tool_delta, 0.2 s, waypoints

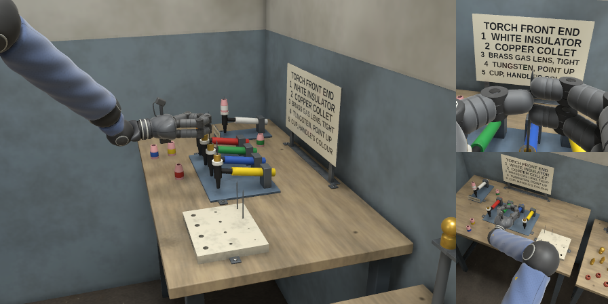R -66 407 1268, 94 0 35, 35 -1 -94, 0, tips 0 -10 158, 15 8 159, -15 8 159. Base. Camera 611, -1 37 93, 100 2 0

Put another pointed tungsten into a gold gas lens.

R475500500t500502498i500499500m500498498 B499500500
